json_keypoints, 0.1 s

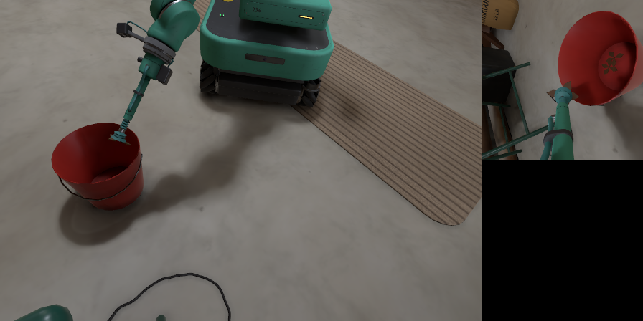R 743 -329 234, 69 -32 -65, -71 -11 -70, 0. Camera 1112 -60 685, -62 3 -78, -9 99 10
{"arm": {"points": [660.0, -289.8, 311.8, 750.1, -327.5, 241.2, 736.0, -329.7, 227.2]}}

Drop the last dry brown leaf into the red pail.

{"arm": {"points": [659.4, -329.0, 282.1, 747.7, -373.2, 213.2, 733.7, -374.7, 199.0]}}
